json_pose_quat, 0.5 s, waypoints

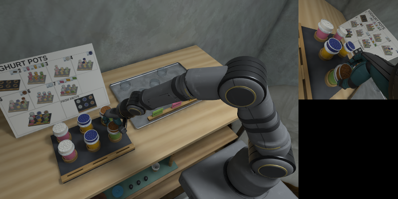R 455 318 93, 0 0 -100, 85 52 0, 44, tips 13 9 104, 18 65 105, 4 66 105. Base. Camera 6 435 738, 58 -36 -73, -48 -88 5
{"arm": {"position": [0.455, 0.318, 0.093], "rotation": [0.001, -0.488, -0.873, -0.001], "gripper": 0.044, "thumb": [0.013, 0.009, 0.104], "index": [0.018, 0.065, 0.105], "middle": [0.004, 0.066, 0.105]}, "base": [0.000, 0.000, 0.000]}

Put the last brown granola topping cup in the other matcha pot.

{"arm": {"position": [0.458, 0.314, 0.110], "rotation": [0.004, -0.502, -0.865, 0.000], "gripper": 0.052, "thumb": [0.012, 0.004, 0.104], "index": [0.018, 0.070, 0.105], "middle": [0.004, 0.069, 0.106]}}
